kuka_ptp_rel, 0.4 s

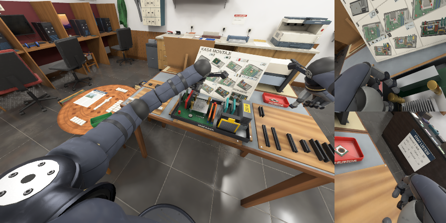R joints 98 24 -95 42 -119 84 -106, 747 -343 921, 0 1 -100, 56 -83 -1, 25, tips 17 19 106, 16 75 108, 6 44 74, -10 40 66, -21 39 60. L joints 71 15 -50 74 27 -95 52, 698 125 888, 1 1 -100, -96 -28 -1, 0, tips 2 -36 124, 28 -57 126, 7 -45 69, -10 -42 62, -21 -41 56. Torso joints 545. Base. Camera 125 36 1263, 66 32 -68, 44 -90 0

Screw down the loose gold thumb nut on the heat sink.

R: PTP_REL {A1 -0.02, A2 -0.04, A3 0.00, A4 -0.08, A5 0.00, A6 -0.03, A7 -0.03}
R: GRIP(25.4)
L: PTP_REL {A1 0.00, A2 -0.01, A3 -0.01, A4 -0.05, A5 0.00, A6 0.03, A7 -0.01}
L: GRIP(9.3)
L: SET_thumb({thumb_x 15.0, thumb_y 3.6, thumb_z -0.9})
L: SET_index({index_x -13.2, index_y -4.4, index_z -1.1})
